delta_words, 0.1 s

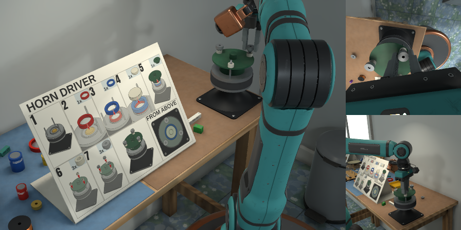R 236 632 1255, 1 100 0, 92 -1 -39, 24. Base. Camera 818, 0 58 82, 100 0 0

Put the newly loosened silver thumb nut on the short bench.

R left 1 up 4 tipaway 0 close 11 B500500500
